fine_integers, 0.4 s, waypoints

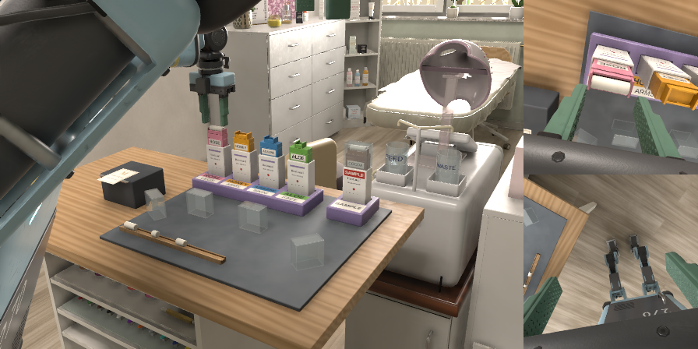R 432 32 506, 0 0 -100, 0 -100 0, 110. L 367 783 190, 0 0 -100, 72 -69 0, 51. Base. Camera 288 -479 534, 14 92 -37, 99 -17 -4
43152,3214,50601,-31409,10,-13,11000,36667,78344,19026,28878,12346,46,5075,0,0,0

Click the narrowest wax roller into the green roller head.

43089,3250,50613,-31412,9,-23,11000,29542,66256,18872,28862,12343,43,2600,-5,5,1
